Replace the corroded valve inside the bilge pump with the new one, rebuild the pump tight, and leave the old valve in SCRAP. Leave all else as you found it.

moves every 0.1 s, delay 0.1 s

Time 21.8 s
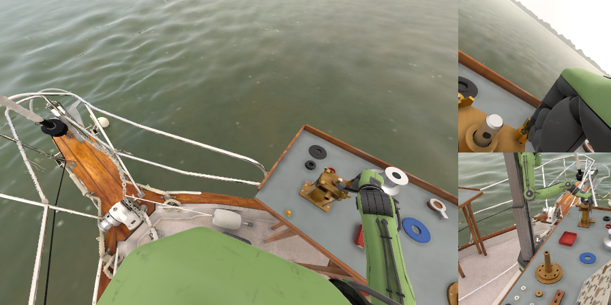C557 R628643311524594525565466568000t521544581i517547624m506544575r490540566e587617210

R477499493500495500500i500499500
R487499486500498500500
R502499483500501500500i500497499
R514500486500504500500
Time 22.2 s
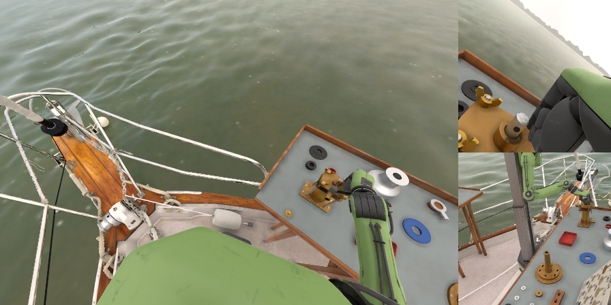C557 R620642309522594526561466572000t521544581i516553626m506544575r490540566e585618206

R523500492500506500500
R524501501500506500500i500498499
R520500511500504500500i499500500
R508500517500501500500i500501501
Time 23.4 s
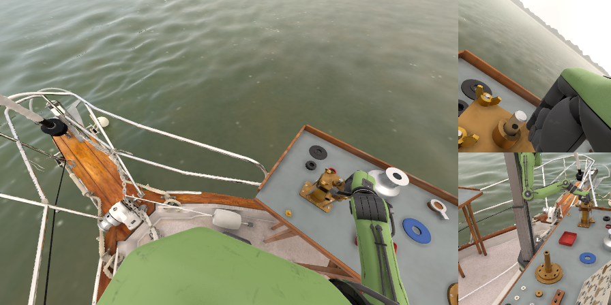C557 R620642308523594526561466571000t521544581i517551625m506544575r490540566e586617205

R525501499500506500500i500497499
R521500508500505500500i500499500
R512500516
R498500518500499500500i499502501
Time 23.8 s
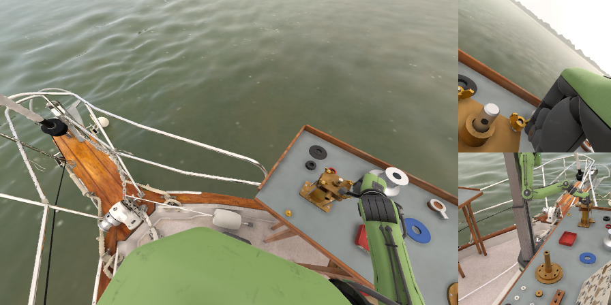C557 R629642307524594524566466567000t521544581i518545624m506544575r490540566e590615206

R484499515500496500500
R477499506500494500500i500502501
R476499496501494500500i500501500
R483499488
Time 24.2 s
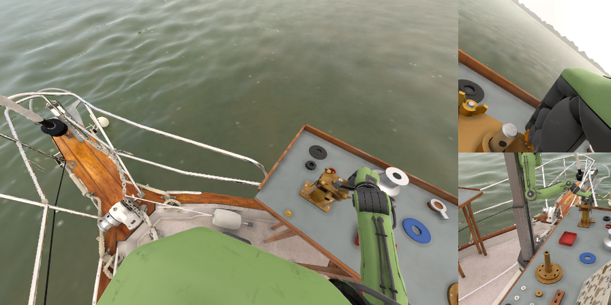C557 R625642312523594525564466569000t521544581i517547624m506544575r490540566e585619211

R495500484500499500500
R506501484500502500500i500499500
R512501488500503500500i500500501
R513500493500503500500i500499500
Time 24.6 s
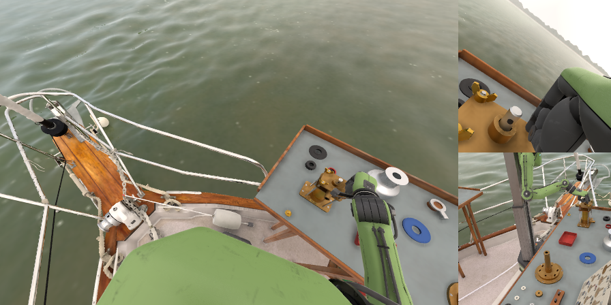C557 R621642307523594526562466571000t521544581i517548624m506544575r490540566e587616204

R511500497500503500500
R508500499
R503500500500501500500i500501500
hold
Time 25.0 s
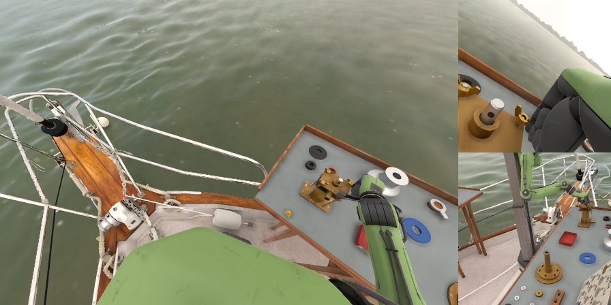C557 R626642305523594525564465568000t521544581i517547624m506544575r490540566e590613202

R500499500
Ri500502501
R499495499500501500500i500502501
R496488498500502500500
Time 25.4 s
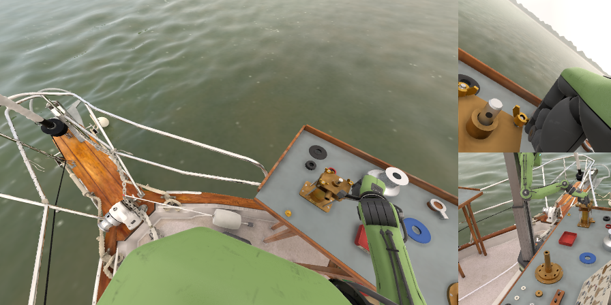C557 R626642305524594525565466568000t521544581i518546624m506544575r490540566e590613202

R495483499499503500500i499501500
R495482503498503500500
R493487510497502500500
R488493518495499501500
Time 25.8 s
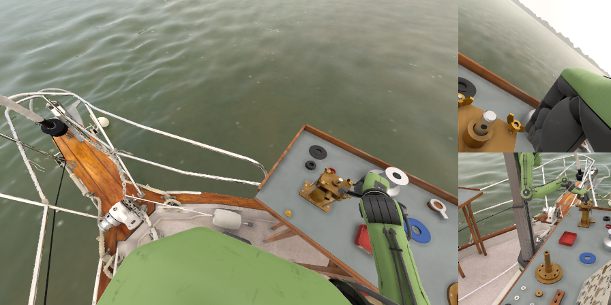C557 R624636305524594523567466566000t521544581i517547624m506544575r490540566e591613204

R483498527493496501500i500499500
R478500534491492502500
R476499536490490502500i500500501
R477499534490489501500
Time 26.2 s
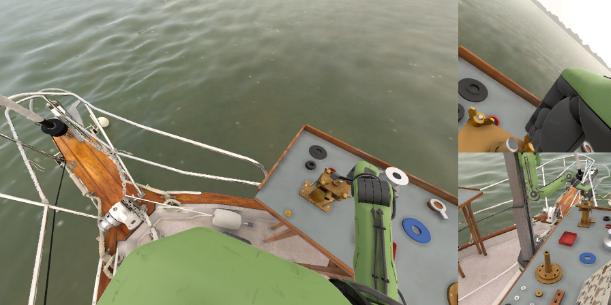C557 R618634315522596515564474573000t521544581i517547624m506544575r490540566e582621221

R481500528492489500500
R486501521494491500500
R491506514496494500500
R494513508498495500500
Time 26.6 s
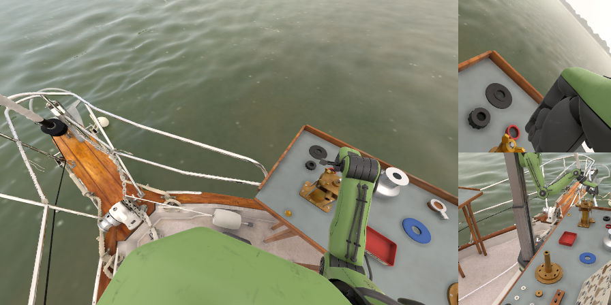C557 R610634326519598506552485584000t521544581i517547624m506544575r490540566e574624239

R497518504
R499518501500498500500
R498513498
R495506494
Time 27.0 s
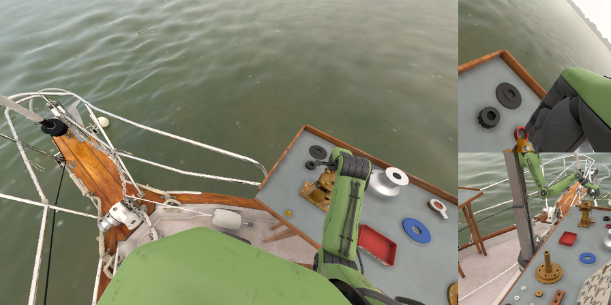C557 R608641329519598505548486587000t521544581i517547624m506544575r490540566e571625240

R493501491
R493499491
R494500492500499500500
R494500492
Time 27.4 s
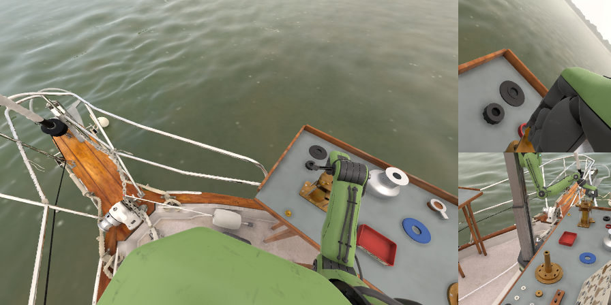C557 R606642326519598506547486587000t521544581i517551626m506544575r490540566e569626236

R494500492
R495501493i501491497
R495501493i502488497
R495501493i502486496
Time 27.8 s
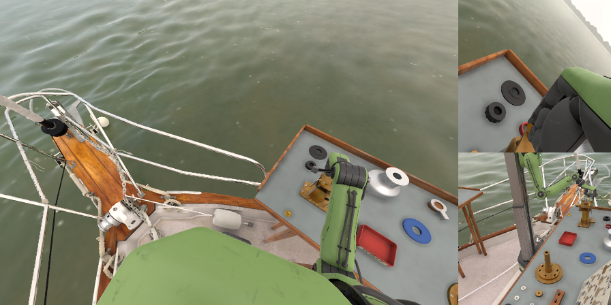C557 R604642324519598506546485587000t521544581i516558627m506544575r490540566e568626233

R495501493i503484496
Ri503481494
R495501493i504478493
hold
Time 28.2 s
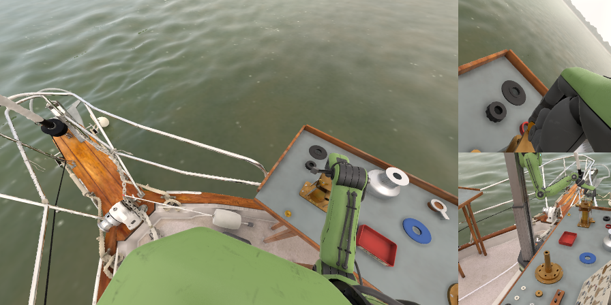C557 R604642323519598507546485587000t521544581i516561628m506544575r490540566e568626233

Ri504477493
R494501492i503477492
R493501491i502476492
Ri500475490
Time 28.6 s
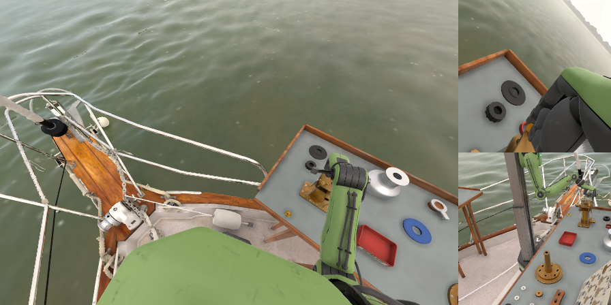C557 R604642323519598507546485587000t521544581i521557627m506544575r490540566e567626232

Ri498484492
Ri500499499
Ri499506503
Ri499507504
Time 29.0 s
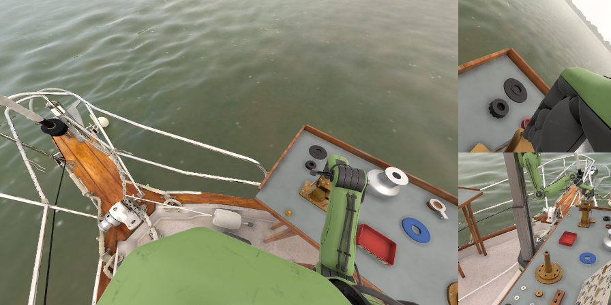C557 R603642322519598506546486588000t521543581i519536619m506544575r490540566e568627232

Ri499506503
R500500495502501500500i499504502
R503501488505504500500
R508502485507506500500i499503501
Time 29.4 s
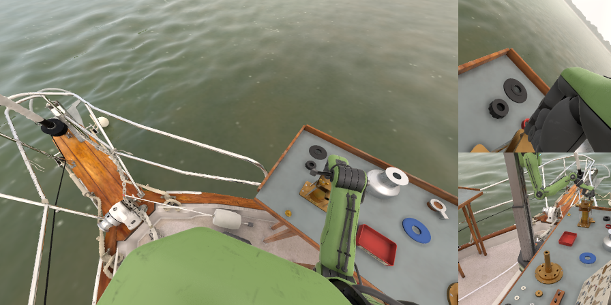C557 R603642321519598507547485587000t521543581i518544623m506544575r490540566e568627231

R513502488509506500500
R515501494509505500500
R515501499508504500500i500502501
R511501502506502500500
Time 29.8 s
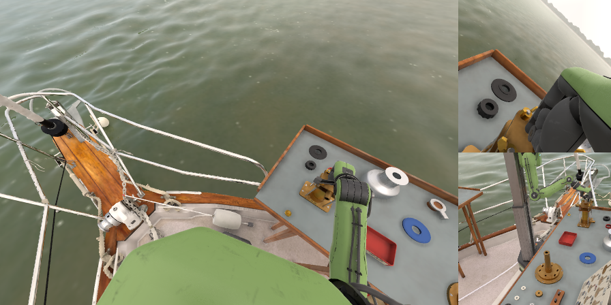C557 R608643317519597517554475581000t521544581i517546624m506544575r490540566e572626221

hold
R502500500501500500500
hold
hold
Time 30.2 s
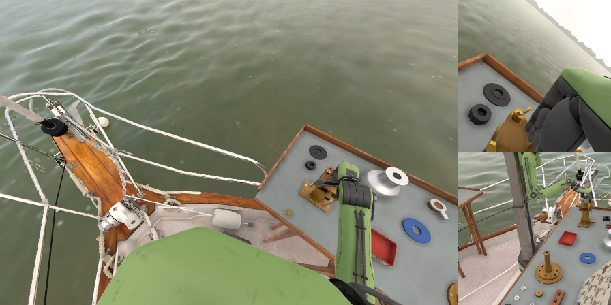C557 R611643318520596522555471578000t521544581i518548625m506544575r490540566e574625218

hold
hold
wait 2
R502500504504500500500
R504501509506499500500
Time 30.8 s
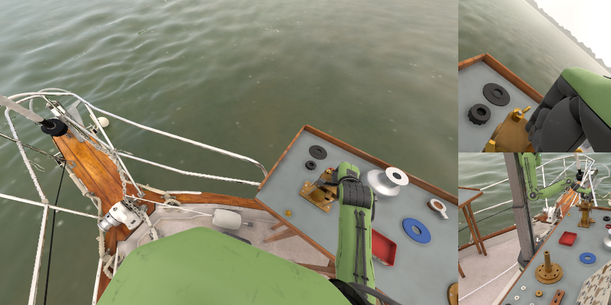C557 R611643318520595522555470578000t521544581i518548625m506544575r490540566e575625218

R505501512505500500500
R504500514502500500500
R498500515500498500500
R489499515500497500500
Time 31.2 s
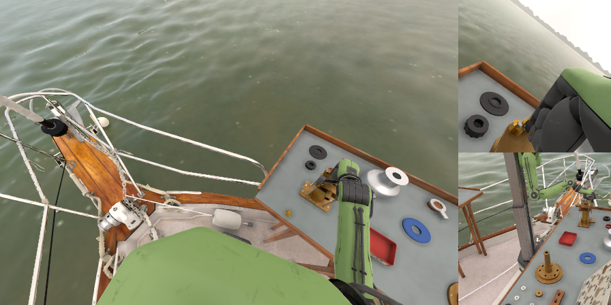C557 R613643323520594528555466576000t521544581i518547624m506544575r490540566e574625220

R480499509500495500500
R475499501500495500500
R478499491500496500500i500498499
R486500484i500497499
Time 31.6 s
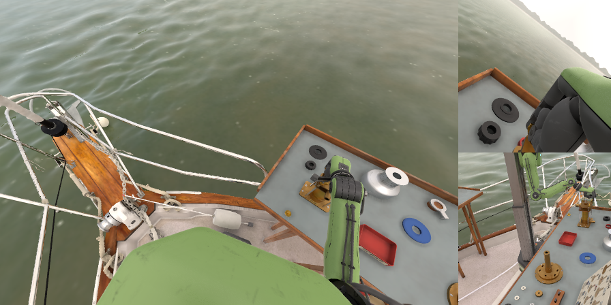C557 R605643325518594529550466580000t521544581i517552626m506544575r490540566e569627223

R501500482500501500500i500497499
R515500485500504500500i501493498
R523500494500505500500
R525500504500505500500i500497499
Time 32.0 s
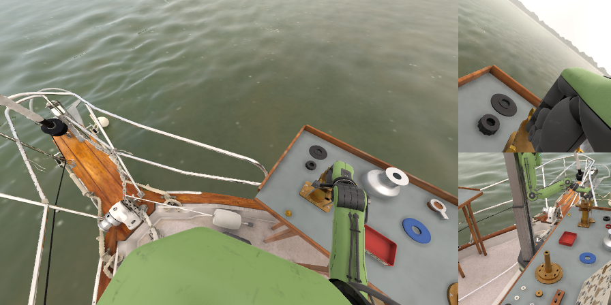C557 R607643319519594529552466578000t521544581i518546624m506544575r490540566e571626217

R518500513i499502501
R507500517i499503501
R493499517500498500500
R482498513500495500500i499505502
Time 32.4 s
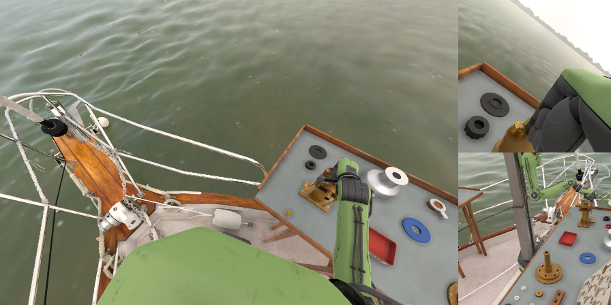C557 R612643324520594528554466577000t521543581i518544623m506544575r490540566e574625221

R475499504500495500500i499503501
R474499494500496500500i499501500
R483499485
R497499481500501500500i500498499
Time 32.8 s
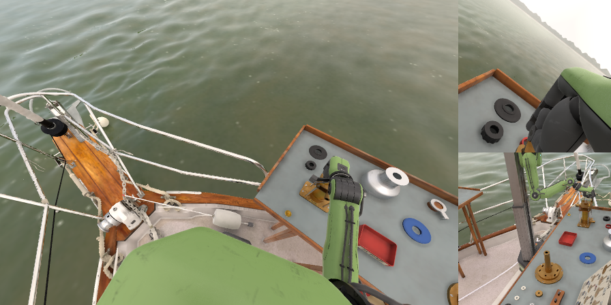C557 R604643324518594529549466580000t521544581i517550625m506544575r490540566e568627222

R513500485500503500500
R523501492500505500500
R524501503500505500500i499502501
R520500511500504500500
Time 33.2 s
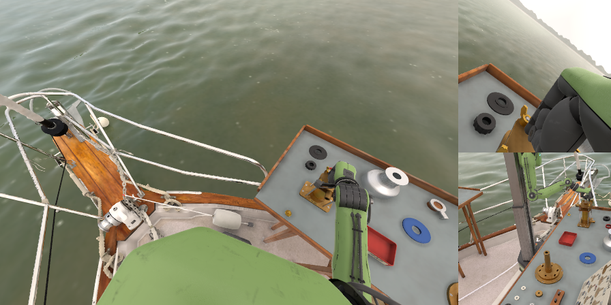C557 R609643320519594528553466577000t521543581i518544623m506544575r490540566e573626217

R509499517500501500500
R497499518500498500500i498507502
R484499513500496500500i498507503
R476499506500495500500
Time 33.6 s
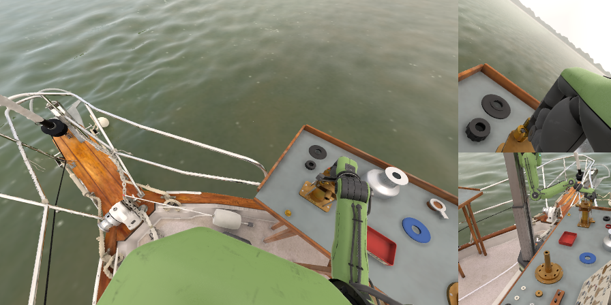C557 R611643325519594528554466577000t521544581i517548624m506544575r490540566e573625223

R475499496500495500500i499502501
R481499488
R494500483500500500500
R508500483500503500500i500498500
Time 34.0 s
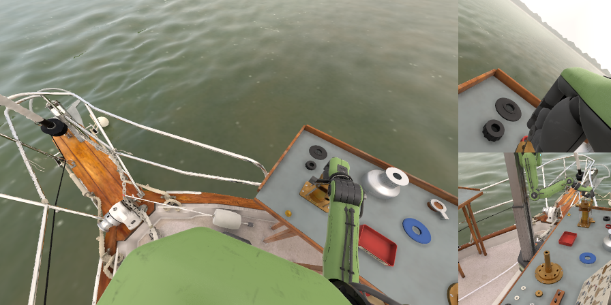C557 R603642323518594529549466580000t521544581i516555627m506544575r490540566e568627221

R520500490500504500500
R526500499500505500500i500499500
R523500509500504500500i500499500
R515500517
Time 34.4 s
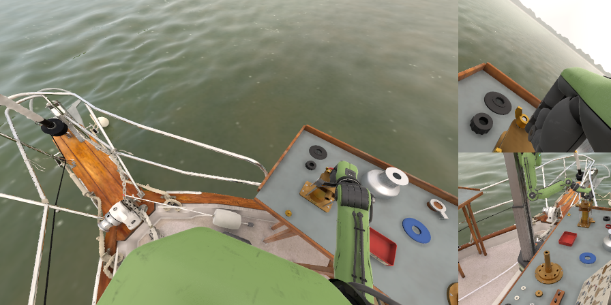C557 R611642320520594528554466577000t521544581i518545624m506544575r490540566e574625217

R501499519500499500500i499504501
R487499516500496500500i499503501
R477499507501495500500i499503501
R474498498501495500500i499503501
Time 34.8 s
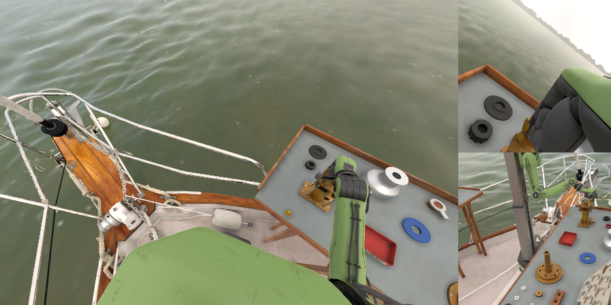C557 R609642326519594528552466578000t521544581i517549625m506544575r490540566e572626224

R480499489i500499500
R490499483
R505500483500502500500i500497499
R517500488500504500500
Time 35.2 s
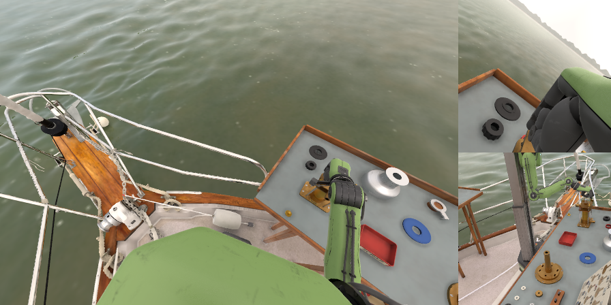C557 R604642321518594529550465580000t521544581i516552626m506544575r490540566e569627219

R524500497500505500500i500498499
R525500506500505500500i500497499
R516500515i500499500
R504500519499500500500i500499500
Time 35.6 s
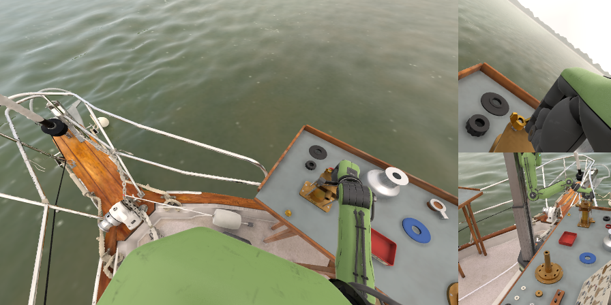C557 R612642321520594528555465576000t521544581i517547624m506544575r490540566e575625218

R489500515500497500500i500501501
R478499508500495500500
R476499497500495500500
R480499489500496500500i500501500
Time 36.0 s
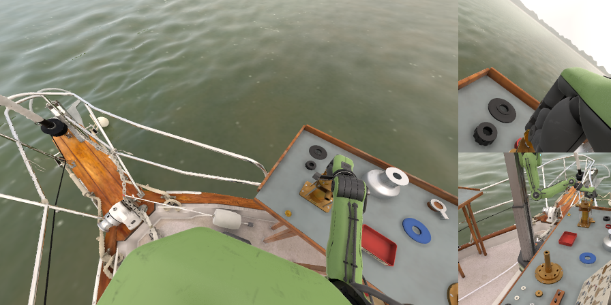C557 R607642326519594529551466579000t521544581i518547624m506544575r490540566e571626224

R491500485500499500500
R502500484500501500500
R510501487500503500500i499502501
R514501492500504500500i499502501
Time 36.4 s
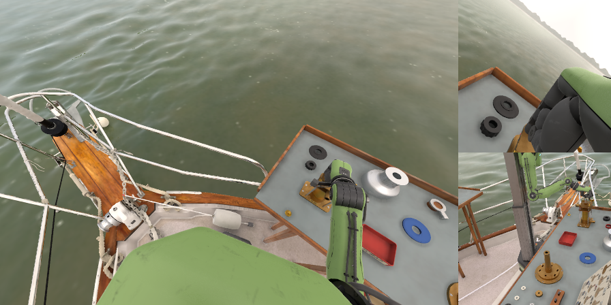C557 R604642320519594529550466579000t521543581i518545624m506544575r490540566e569627218

R514500497500503500500
R511499500500502500500
hold
R502499500
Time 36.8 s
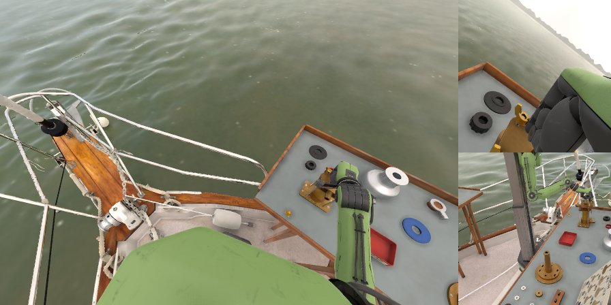C557 R609642319520594528554466577000t521544581i517547624m506544575r490540566e574625216

R500500499500500500500
hold
R500500500
hold
R499495500
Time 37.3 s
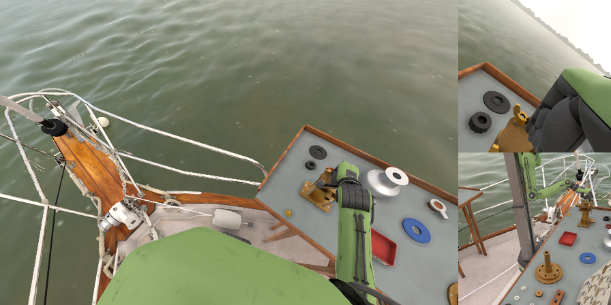C557 R610642319520594528554466577000t521544581i517547624m506544575r490540566e574625216

R497487498500501500500
R495483497499501500500
R494483498498501500500
R493487499496501501500
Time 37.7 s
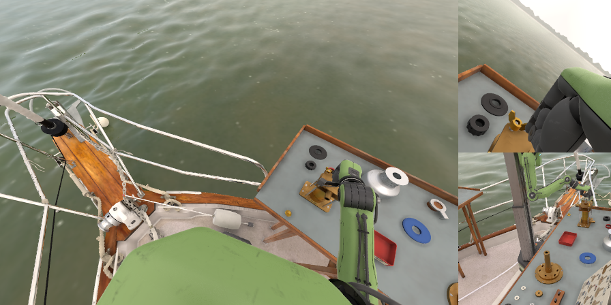C557 R608637318520594527555466577000t521544581i517547624m506544575r490540566e575624216

R490493499494500501500
R486497499491498501500
R482499499489497502500
R482499499490496502500
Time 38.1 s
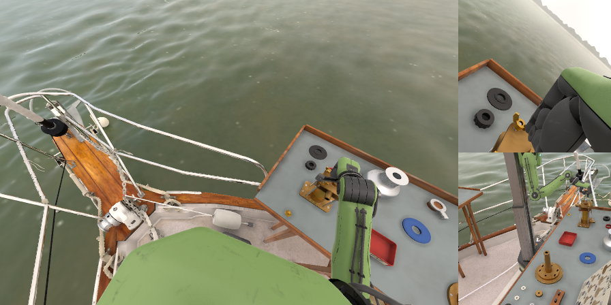C557 R604634317518597517554475580000t521544581i517547624m506544575r490540566e573626222

R486501499492496501500
R491506499494496500500
R494514499496497500500
R497518499498497500500
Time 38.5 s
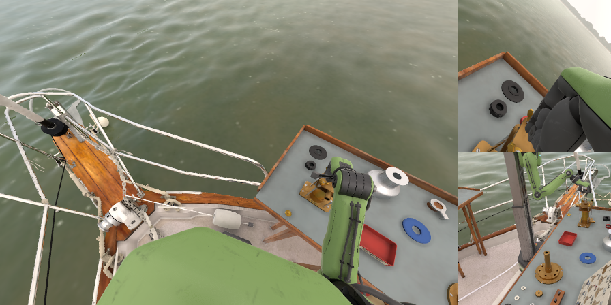C557 R598636316516598508549485586000t521544581i517547624m506544575r490540566e568627228

R498518500
R497513498500499500500
R495506495
R494501492500499500500
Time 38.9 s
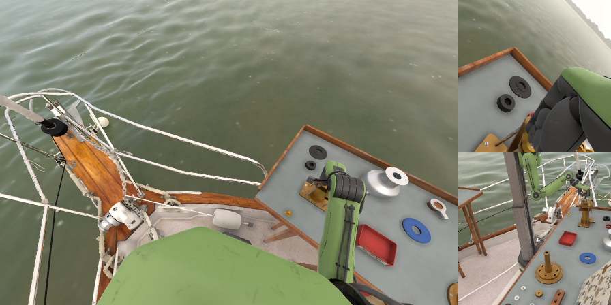C557 R597642315516598507547486587000t521544581i517547624m506544575r490540566e565628225

R493500491
R494500491i500499500
R494500492
R494500492i501495499
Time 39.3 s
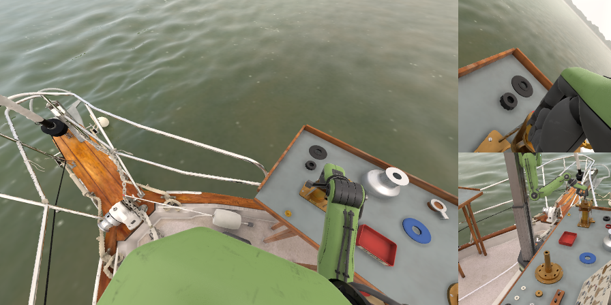C557 R595642312516598508546486587000t521544581i516555627m506544575r490540566e564628221

R494501493500499500500
R495501494i502489497
R496501494i502487497
R495501494i502485496
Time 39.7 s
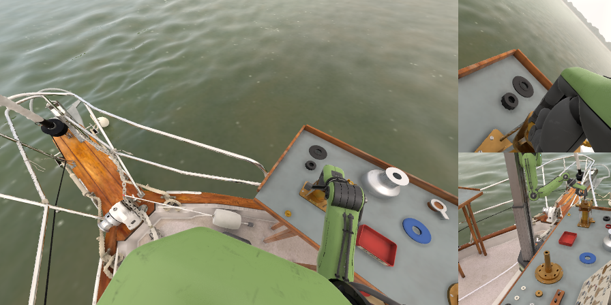C557 R594642311516598509545485588000t521544581i515561628m506544575r490540566e563629219

R495501493i503483495
Ri503480494
R496501494i504477494
R496501494i504475493
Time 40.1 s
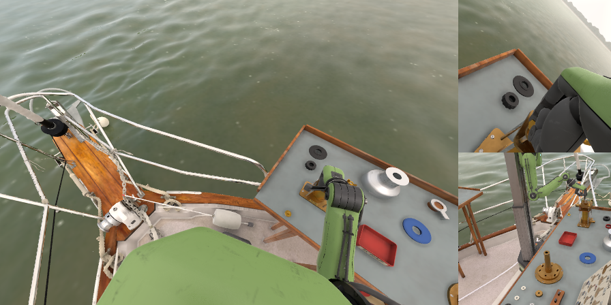C557 R593642310516598508545485588000t521544581i515563628m506544575r490540566e563629218

Ri504474492
R495501493i504473492
R494501492i505472490
Ri505470490
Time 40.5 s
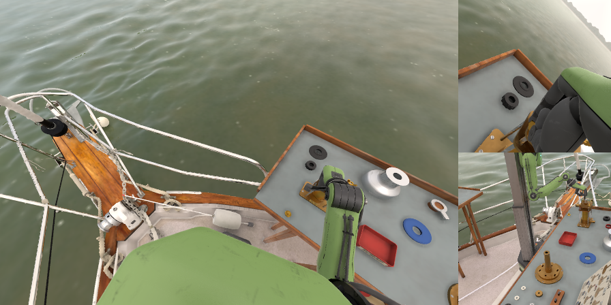C557 R593642310516598509545485588000t521544581i515562628m506544575r490540566e562628218

Ri505469489
Ri506468488
Ri505469487
Ri502487493
